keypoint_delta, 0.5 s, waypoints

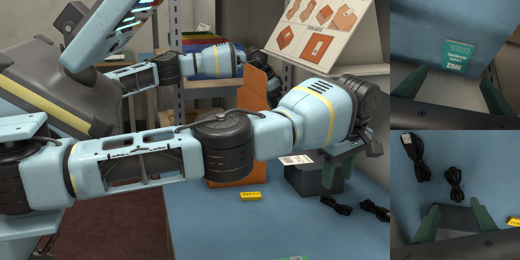R 307 398 804, -1 97 24, -87 11 -49, 51. L 291 393 1362, 43 90 7, -19 2 98, 88. Base. Camera 474, -1 32 95, 100 3 0

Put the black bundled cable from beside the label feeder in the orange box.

R502555502503499500502500502 L526571505501498501502498501 B500500500
